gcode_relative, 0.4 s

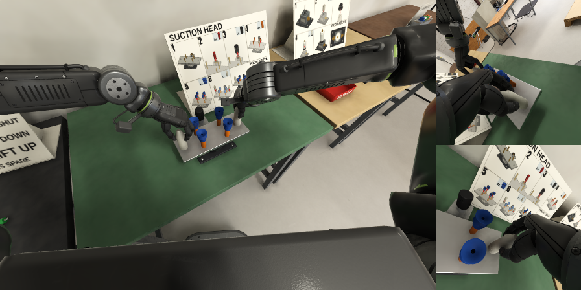R 499 -100 119, -1 0 -100, 100 5 -1, 20, tips 12 25 104, 20 58 105, 5 57 105, -8 34 48, -18 34 43. L 412 89 121, 0 2 -100, -3 100 2, 20, tips 16 -24 104, 20 -56 105, 6 -57 105, -8 -34 49, -18 -34 44. Base. Camera 121 -5 510, 55 -4 -84, -7 -100 0

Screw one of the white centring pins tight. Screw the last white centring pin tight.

T1 G91 G1 X0.6 Y0.5 Z0.5 A0.0 B-0.3 C-18.0 S22.6
T1 M100 (thumb) -1.3 -11.7 3.4
T1 M100 (index) 1.1 7.5 1.6
T1 M100 (middle) 0.1 5.8 1.7
T1 M100 (ring) 0.0 -1.3 1.2
T1 M100 (little) -0.3 -0.8 0.9
T2 G91 G1 X1.8 Y0.1 Z0.7 A-0.3 B-0.2 C-18.2 S22.2
T2 M100 (thumb) 4.5 11.5 3.1
T2 M100 (index) 1.2 -7.3 1.5
T2 M100 (middle) 0.2 -9.6 2.9
T2 M100 (ring) -0.1 1.1 1.0
T2 M100 (little) -0.3 0.9 1.0
